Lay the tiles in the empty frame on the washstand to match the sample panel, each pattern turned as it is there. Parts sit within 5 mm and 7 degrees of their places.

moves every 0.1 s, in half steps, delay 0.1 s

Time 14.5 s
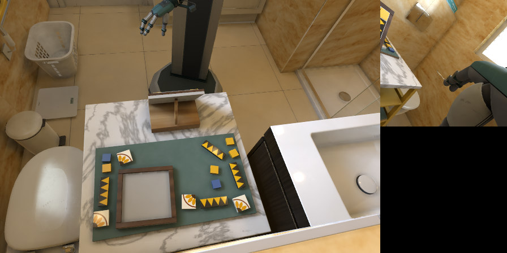C560 R475662457470588463437452439096t515488623i521606624m504606625e463566451

hold
R496488484498496501500
R489470458496492505500
R487454437493488508500
R487448425493484508500
R490446422493484508500
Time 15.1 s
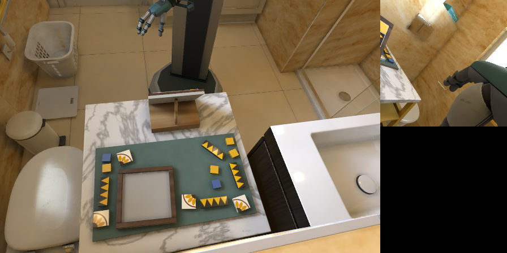C560 R472655447469585458443448436096t515488623i521606624m504606625e466558447

R492444421491484509500
R496444420490486510500
R500446419490486507500
R504446418490486507500
R509446418490486507500
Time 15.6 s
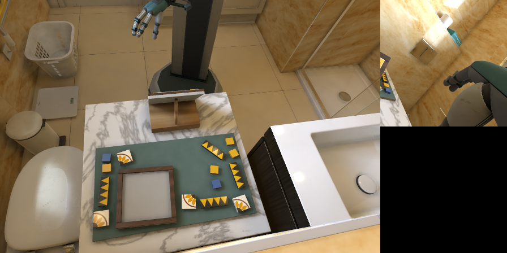C560 R471639424469579447457439434096t515488623i521606624m504606625e474538440

R510446417490486507500
R513448418490486507500
R519448420489486506500
R520448419489486506500
R523448420489486506500
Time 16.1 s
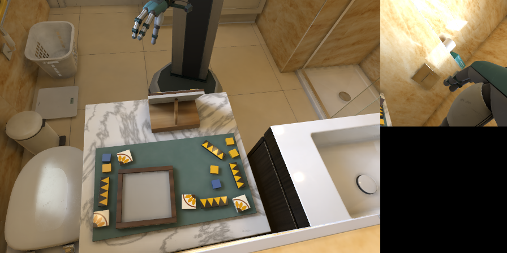C560 R475625402472572436470430435096t515488623i521606624m504606625e485522437

R526450421489488506500
R527454427490488503500
R527458436490490503500
R522470457495492503500
R510488481
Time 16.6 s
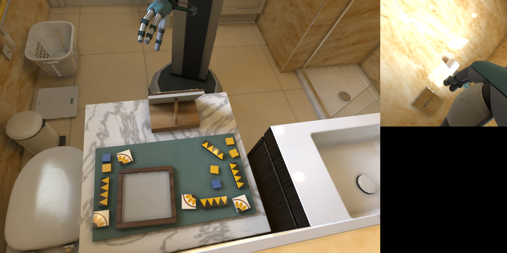C560 R481612382476565428480424439096t515488623i521606624m504606625e495512437

R503498496
hold
hold
Rm500498500
Ri498500500m500481499
Ri496500500m500456485
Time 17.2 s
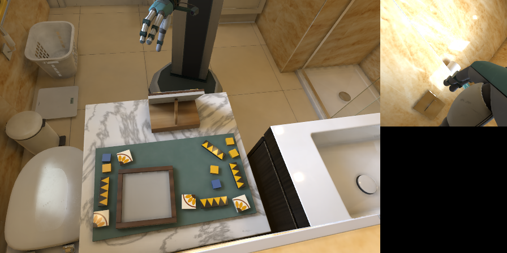C560 R482611381477565427481424438096t515488623i521606624m504605625e496510438

Ri495500500m501444462
Ri496500500m502456456
Rm502480467
hold
Rm501498493
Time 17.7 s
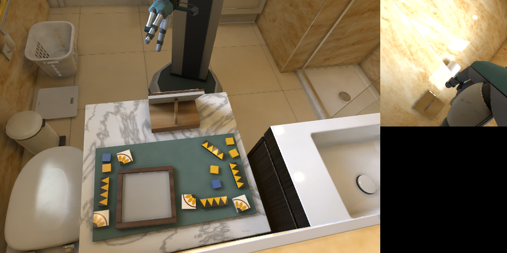C560 R482611381477565427481424438072t515488623i516605624m506544580e496510438

Rm500500495
Rm500500496 B500500494
B500500479
R498500501 B500500461
B500500449
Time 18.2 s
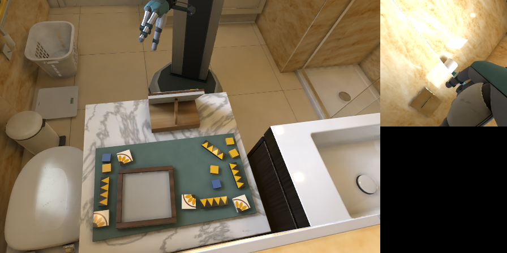C560 R476611383474565428478424439072t515488623i516605624m506544574e494510438

R497500499 B500500445
R498500501498500501500 B500500450
B500500463
R502500499 B500500482
B506500496
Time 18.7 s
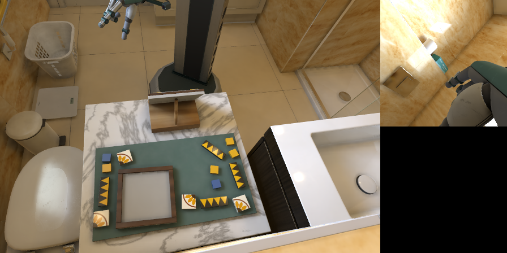C560 R451611393461564434468423444072t515488623i516605624m506544574e478511445

R503498500 B518500501
B532500501
R496504493502500499500 B544500501
B553500500
B558500500
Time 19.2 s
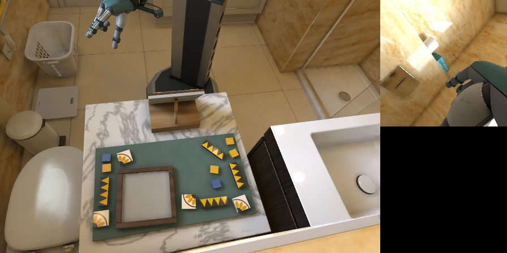C560 R446611378462564434468423444072t515488623i516605624m506544574e473511433

B558500500
B553500500
B545500499
B534500499
B521500500
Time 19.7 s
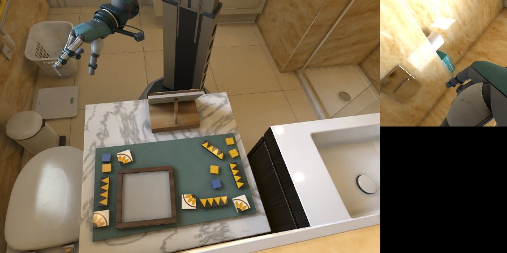C560 R435611354462565434468424444072t515488623i516605624m506544574e461510407

B508500503
B500500513
B498500528
R503500500 B499500544
R502502496 B500500557
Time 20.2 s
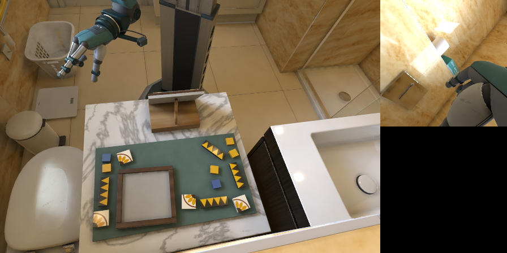C560 R439611347465564432470423443072t515488623i516605624m506544574e463510400

B500500565
B500500567
R501498502 B500500565
B500500559
R500500500500500500500 B500500549
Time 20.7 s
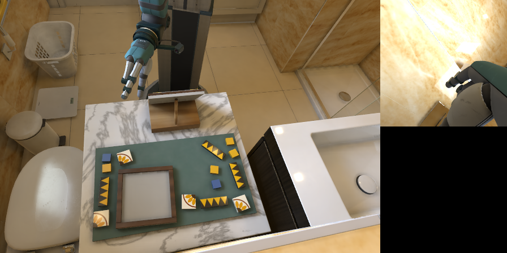C560 R477611334483564425486423437072t515488623i516605624m506544574e483510393

B500500534
R498500501 B500500518
hold
R497502499
hold
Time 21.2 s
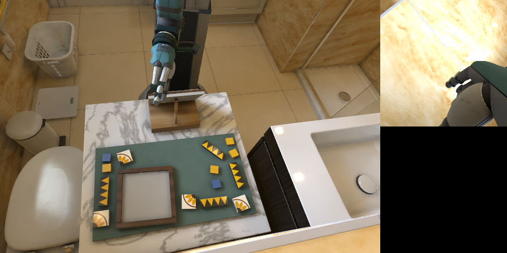C560 R490611332490564424492423436072t515488623i516605624m506544574e494510391

hold
R505500496502500499500t500501501i500498501
R523496474510494499500t500512501i500483501
R546492447521490499500i500484501
R565490435529486499500t500512501i500487500
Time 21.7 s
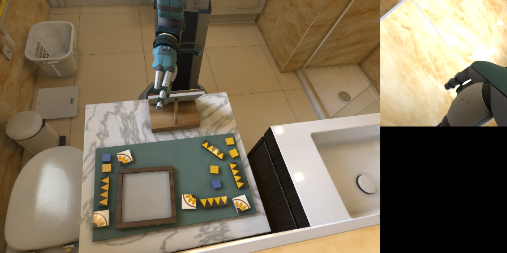C560 R493611328492568427493427432063t515492624i515595626m506544574e495509391

R574490430531484498500t500508500i500496500
R579490432532484500500t500506498i500494500
R581490433532484500500t500509499
R588490435532484500500t500501500i500494500m500500499
R592490440532484502500t500504500i500499500m500499500
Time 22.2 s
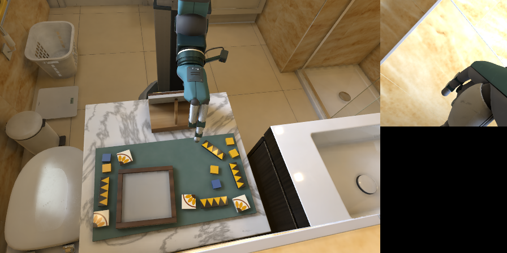C560 R513610310501586449504449414042t515507624i516584625m506544574e505498397

R593490444530484503500t500503500i500497500m500500499
R594492446528484503500t500509500i500494500m500500498
R595492450529484505500t500501500i500499500m500501500
R596492454527484506500t499500500i500503500m500500501
R598494458527484506500t500498500
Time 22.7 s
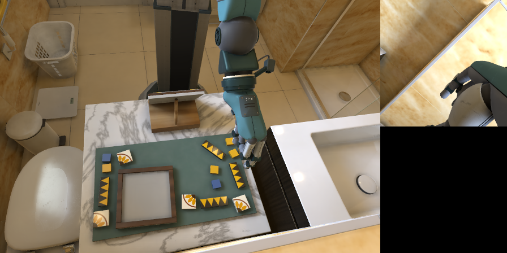C560 R539608296503597476519476405035t515512624i516579625m506544573e516500397

R599496461527486506500
R593496468523486507500
R578496475519488506500
R546496487509494503500
R516498497503498501500
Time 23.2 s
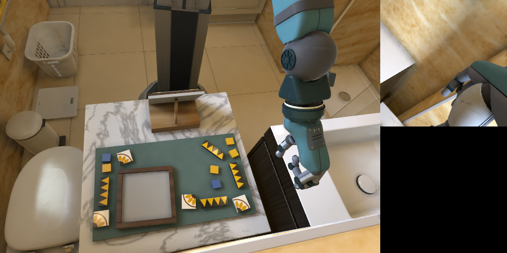C560 R561607289498600497532498405038t515511624i516583625m506543574e527515392

hold
hold
hold
R500504500
R500512500e500512500
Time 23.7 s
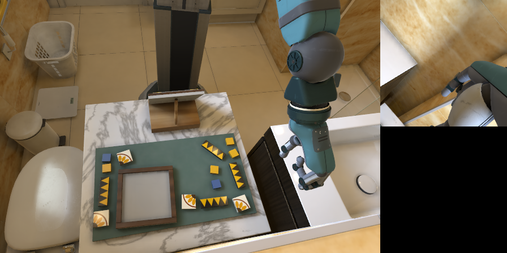C560 R563607288498600498533499405038t515511624i516583625m506543574e527516391

R498520501e500522500
R500528500e500528500
R500534500e500534500
R500540500e500540500
R500548500e500544500
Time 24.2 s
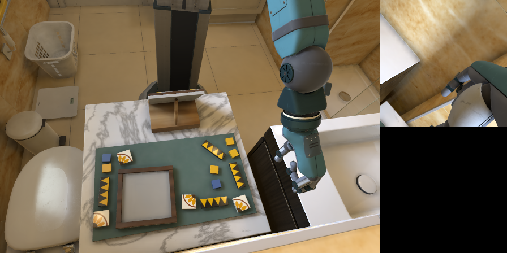C560 R563614288498600498533499405038t515511624i516583625m506543574e527523391

R500548500e501544497
R500542500e500540500
R500538500e500538500
R500536500e500536500
R500534500e500534500
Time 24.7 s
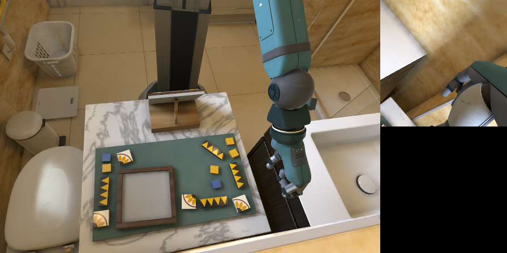C560 R563627288498600498533499405038t515511624i516583625m506543574e528534391

R498534501e500534500
R498534501e500536500
R500538500e500540500
R500540500e500540500
R500538500e500538500
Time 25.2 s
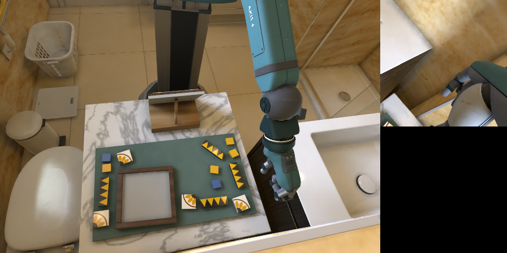C560 R562636288498600498533499405038t515511624i516583625m506543574e527544391

R500536500e500538500
R500536500e500538500
R500538500e500538500
R500538500e500538500
R500538500e500538500
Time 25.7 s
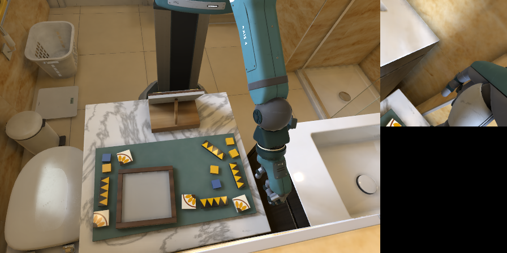C560 R563648288498600498533499405038t515511624i516583625m506543574e528555391

R500536500e500536500
R500536500e500536500
R500536500e500536500
R500534500e501534502
R500536500e500536500
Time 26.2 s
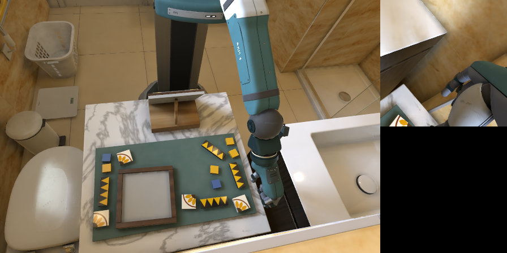C560 R563657288498600498533499405038t515511624i516583625m506543574e528565391

R500536500e500536500
R500534500e500534500
R500532500e501532502
R499534503e500534500
R498538501e500538500
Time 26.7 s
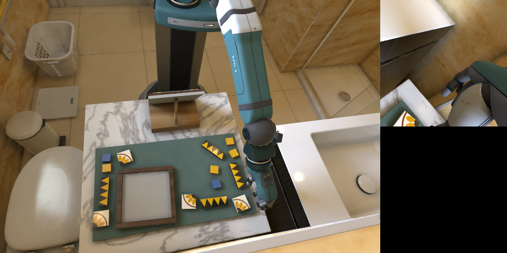C560 R563667288498600498533499405038t515511624i516583625m506543574e528575391

R500538500e500538500
R500536500e500536500
R500534500e500536500
R500536500e500538500
R500534500e501536502
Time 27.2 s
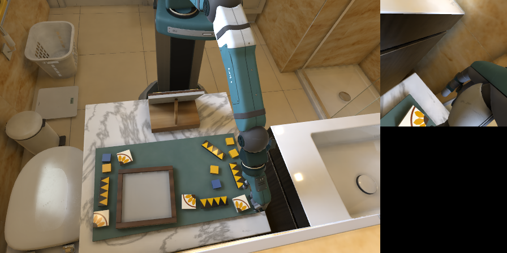C560 R562677288498600498533499405038t515511624i516583625m506543574e528585391

R500528500e499532503
R500518500e499522503
R500510500e501512502
hold
hold
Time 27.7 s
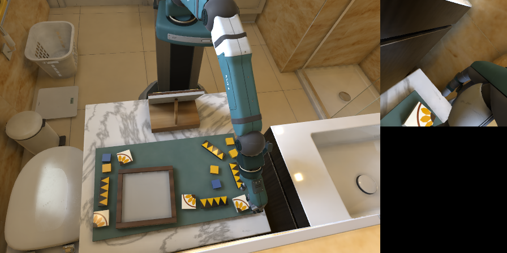C560 R563683288498600498533499405038t515511624i516583625m506543574e527592391

R496530499
R493558498
R495564497
R497554497
R497540499
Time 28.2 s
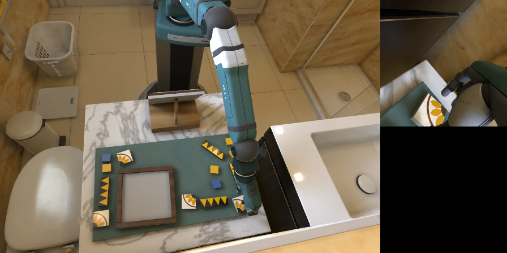C560 R562692288498600498532499405038t515511624i516583625m506543574e528598389

R498526501
R498512501
hold
hold
R499504503
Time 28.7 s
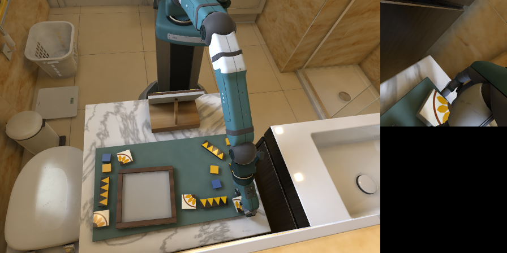C560 R561697287497600498532499405038t516510624i516583625m506543574e528602388

R499500503t499506500i499495500
R498498501
Ri500495500
Rt500504500i500495500
R502500499t500503500i500495500
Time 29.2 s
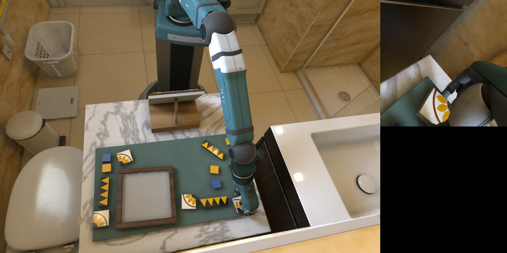C560 R561697288497600498532499405031t515515624i515579625m506543574e528601389

Rt500503500i500495500
Rt501502500i501498500
Rt501506499i501495499m500500498
R500500500501502497500t501508499i501493499m500500497
R498500501503514491500t501509499i500492499
R496500499503524484500m500500497
R496500499504528480500m500500497
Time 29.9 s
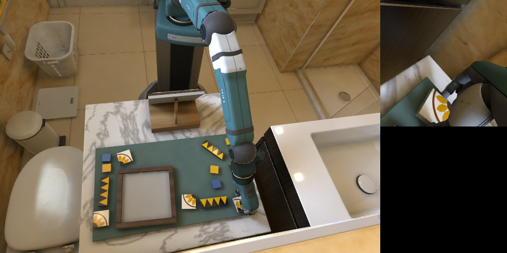C560 R561697288501600499528499404028t515517624i515576625m506544572e528601389

R496500499504528480500i501492499m500500497
R494500502501528479500m500500497
R494500502501528479500
R496500501501528479500m500500497
R496502501499526477500
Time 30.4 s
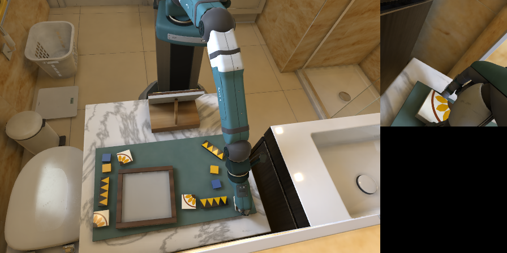C560 R561697288518598499504499400028t515517624i515576625m506544568e526599389

R494502502496526476500m500500497
R494502502496526476500
R497504503494524477500
R497504503494524475500m500501498
R495504504494524475500
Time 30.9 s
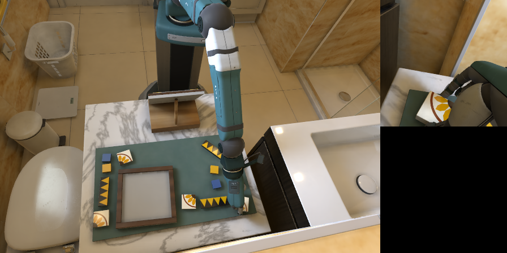C560 R561697288538592491479499402028t514517624i515576625m506544564e525596389

R495504504491522473500
R497506503487520475500
R497504503488518477500t501506499i500494499
R497504503493510484500t500502500i500498500
Rt500499500i500501500
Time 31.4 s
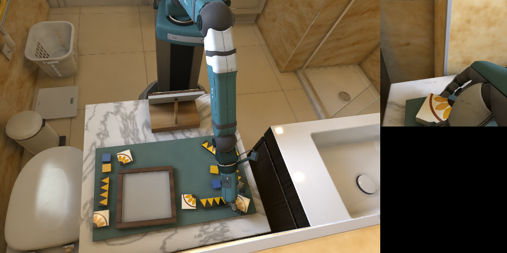C560 R560697288556579474459499409028t515518624i515576625m506545562e525596389

R500502500500500500500t500497500i500503500
Rt499495500i500504500
hold
hold
Rt499496500
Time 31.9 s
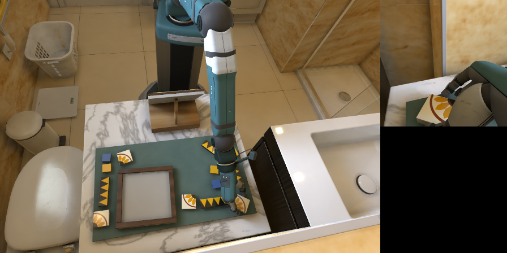C560 R560697288559575470456499410033t515515624i515581625m506545562e525596389

Rt499496500
Rt499495500
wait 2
Rt498496500
R498498501
R489488504500502500500
R482476508501502502500t498496500i500502500m500499503
R487476504504494511500t500499500m500499507
R496484499509484522500t501501500i500502500m500499509
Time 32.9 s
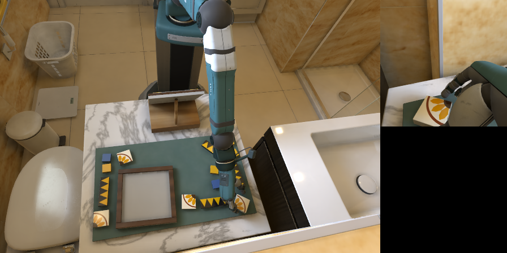C560 R558695289558576470455499410039t514509624i515581625m506544563e524593390

R503488497511480526500m500499507
R506490498511478526500m500500505
R506490498509478527500t501501500
R508490498508476525500m500501502
R508492499506476523500
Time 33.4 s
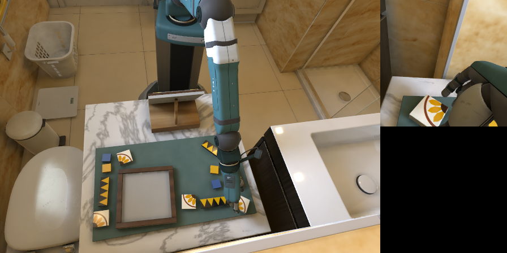C560 R558692290543589486473499404038t515510624i515583625m506543573e524590391

R508494499504474524500
R509496501503474522500
R509496503503474522500
R509496503501472523500
R509496501499472521500
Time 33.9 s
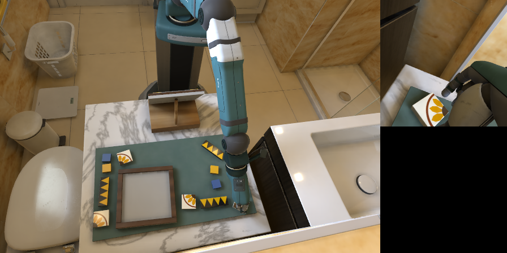C560 R560691290523597498497499400039t515510624i515583625m506544574e525592391

R509498501498472520500
R508498504498472520500
R508498504496472520500
R508496504494472519500
R509498503494472519500
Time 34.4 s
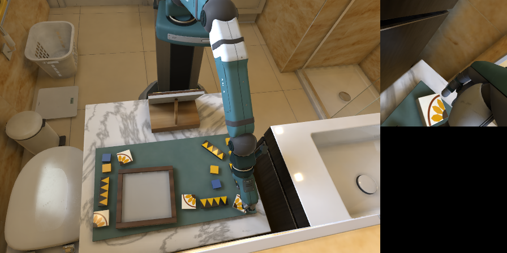C560 R561690291504600500524499403039t515510624i515583625m506544574e527593391

R509498503494472519500
R508500506492472520500
R506500506491472518500
R506500506489472518500
R506502506489474518500
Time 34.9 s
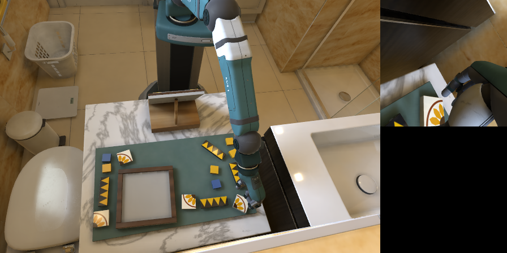C560 R562690292487599491550499413039t515510624i515583625m506544574e529592392

R506502506487474517500
R506502506487474517500
R506502506485474518500
R506502506482474516500
R504502507482476516500
